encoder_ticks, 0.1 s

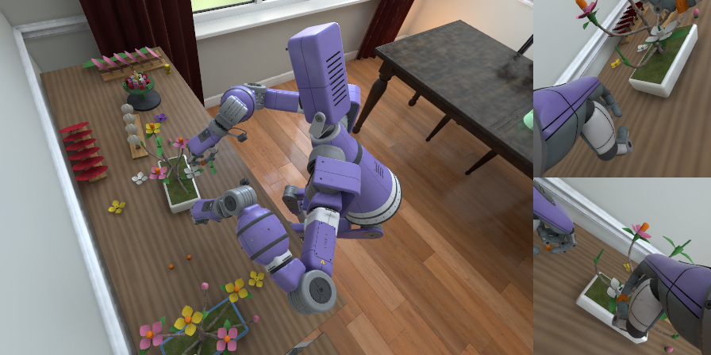R joints 122 2 -61 98 55 -92 45, 511 161 166, 6 5 -100, 77 64 8, 3, tips 18 34 106, 18 60 108, 6 44 67, -10 41 60. L joints 127 94 -74 136 74 -74 47, 441 324 101, 0 0 -100, -100 -5 0, 9, tips 17 -30 106, 18 -64 107, 7 -43 74, -10 -41 66. Torso joints 224. Base. Camera 262 672 923, 3 -56 -83, -97 -20 11
3437,2076,1358,3168,2674,1007,2556,3,18,34,106,18,60,108,6,44,67,-10,41,60,3495,3115,1208,3596,2891,1201,2584,9,17,-30,106,18,-64,107,7,-43,74,-10,-41,66,224,0,0,2048

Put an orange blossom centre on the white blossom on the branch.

3477,2032,1318,3077,2643,1021,2613,0,18,36,105,18,58,106,6,44,66,-10,41,59,3495,3115,1208,3596,2892,1201,2584,9,17,-30,106,17,-65,108,7,-43,73,-10,-41,66,224,0,0,2048
